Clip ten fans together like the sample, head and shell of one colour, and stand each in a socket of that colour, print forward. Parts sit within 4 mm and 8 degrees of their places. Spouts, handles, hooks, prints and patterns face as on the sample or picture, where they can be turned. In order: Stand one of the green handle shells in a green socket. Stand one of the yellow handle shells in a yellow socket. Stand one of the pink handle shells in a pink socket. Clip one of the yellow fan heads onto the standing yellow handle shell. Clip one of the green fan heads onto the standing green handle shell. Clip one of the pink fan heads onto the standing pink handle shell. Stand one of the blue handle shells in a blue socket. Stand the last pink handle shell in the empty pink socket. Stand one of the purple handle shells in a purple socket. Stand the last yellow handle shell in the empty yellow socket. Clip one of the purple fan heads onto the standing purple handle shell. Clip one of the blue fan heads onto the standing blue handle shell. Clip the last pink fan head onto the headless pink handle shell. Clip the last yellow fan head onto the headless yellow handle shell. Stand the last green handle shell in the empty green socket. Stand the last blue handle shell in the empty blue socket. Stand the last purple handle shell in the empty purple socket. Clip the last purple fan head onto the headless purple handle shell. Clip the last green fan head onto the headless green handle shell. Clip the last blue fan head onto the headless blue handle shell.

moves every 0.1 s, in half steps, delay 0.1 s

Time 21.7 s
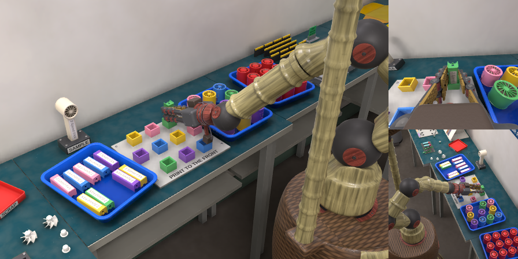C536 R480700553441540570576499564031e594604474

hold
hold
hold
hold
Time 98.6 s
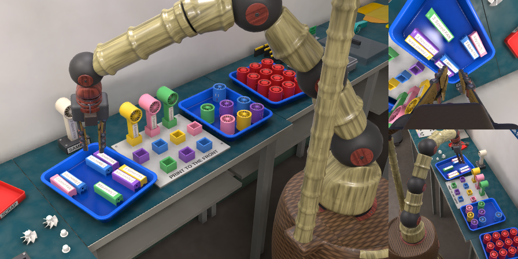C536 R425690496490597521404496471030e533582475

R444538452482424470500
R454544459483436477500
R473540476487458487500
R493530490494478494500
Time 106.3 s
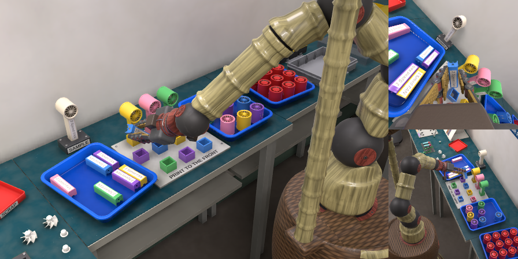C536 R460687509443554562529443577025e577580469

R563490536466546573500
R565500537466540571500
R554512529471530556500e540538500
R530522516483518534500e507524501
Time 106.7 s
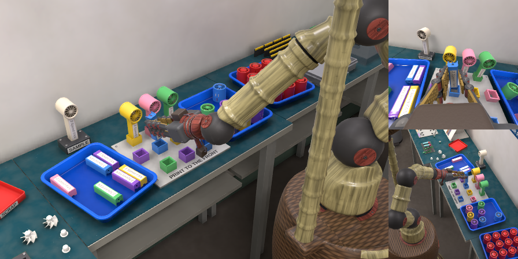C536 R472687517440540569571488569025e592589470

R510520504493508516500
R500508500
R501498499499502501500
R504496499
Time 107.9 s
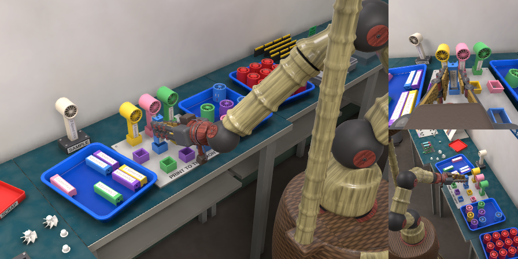C536 R474691518440538570576500565025e593592470

R503518500
R501520499
R501524499
R501526499
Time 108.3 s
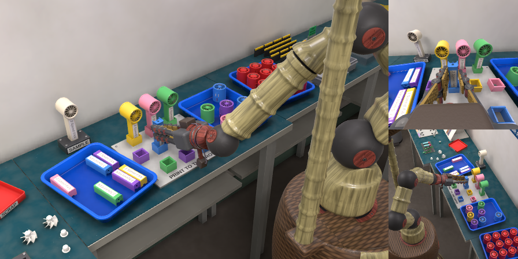C536 R474694518440538571576499565025e590594470

R503520500
R503512500
hold
hold
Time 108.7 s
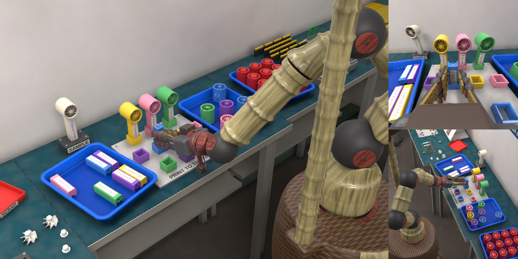C536 R474699518440538571576499565025e587596470

R501498499500500500510
hold
hold
hold
R503498500
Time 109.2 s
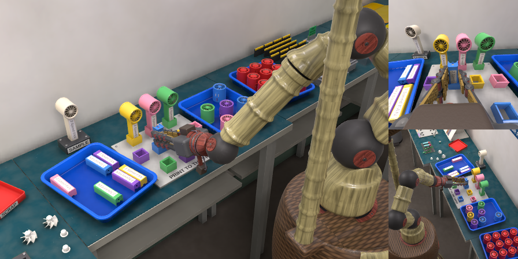C536 R474699518440537571576499565027e587597470

hold
hold
hold
R513480487
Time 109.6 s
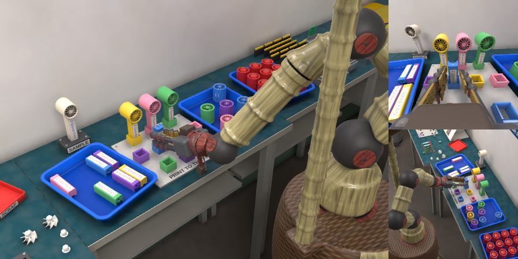C536 R474700518440538571576499565035e587597470

R521462476497500497500
R516432470490500490500
R500420472480500480495
R465440467473500473500
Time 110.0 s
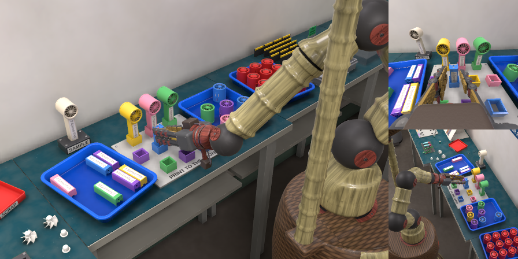C536 R477691514442543569576498565035e593592470

R434476461470500470500
R415502460469500469500
R417508461468498467500
R424510460466498469500
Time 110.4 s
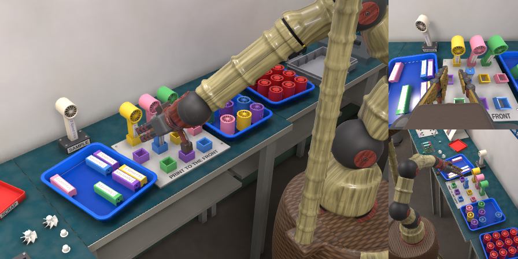C536 R463687506454568557575495566030e584580470

R427512460465498470500
R427514460463498469500
R427514463463496469500
R427514463463496469500
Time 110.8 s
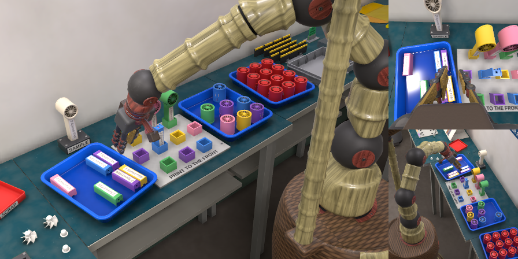C536 R445691497475591534573494568030e556579471

R429514463465496470500
R430514460466496472500
R431514461468496473500
R432514463469496474500
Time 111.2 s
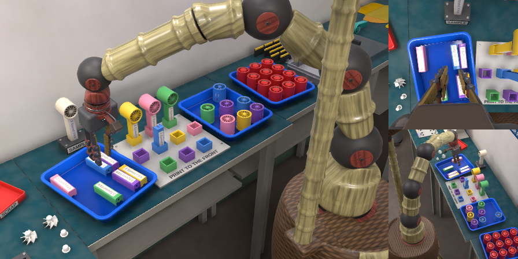C536 R431694490493599514570495571030e538586474

R432514466472498477500
R437516467477498480500
R441516469480500483500
R452518474485500487500
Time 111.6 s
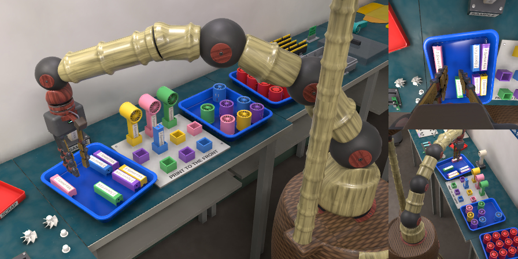C536 R416698483509599495568497573030e516604477

R470518484492500494500
R490514493496500499500
hold
hold
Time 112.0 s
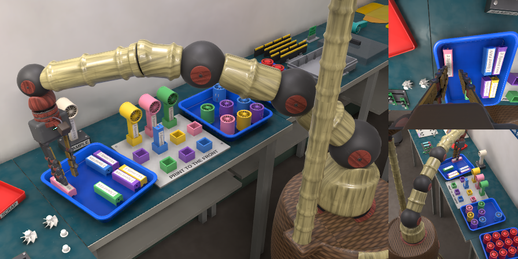C536 R410701479514598489568499573030e505617478

hold
hold
hold
hold
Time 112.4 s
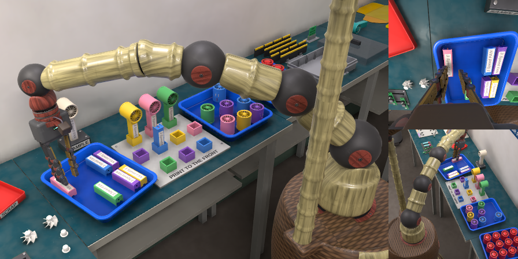C536 R410701480514598489568499573030e505617479

R504496499
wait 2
R504504499
R506512497501502499500
R506516497
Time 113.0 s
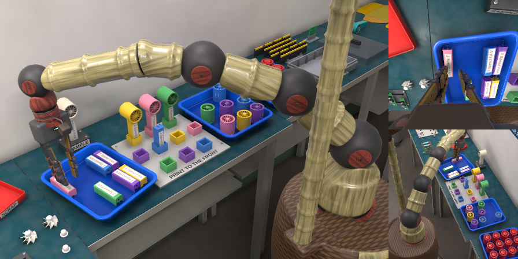C536 R410702480514598489568499573030e505617478

R506514500
R510506507
R515502513
R514500511
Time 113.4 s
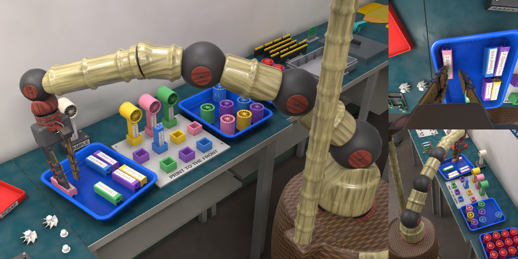C536 R412705480514598489569498572030e506617479

R511498506
R507490501
R503482500500500500500
R486478506
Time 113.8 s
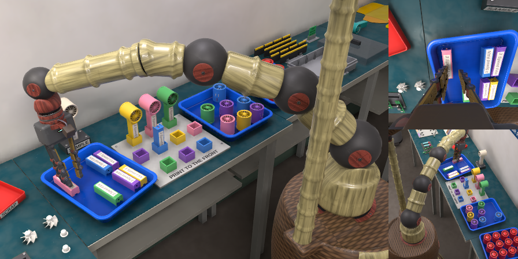C536 R412704481514598489569498572030e507616479

R470482513499500501500
R460490517499500501500
R463496517499500501500
R479496510499500501500
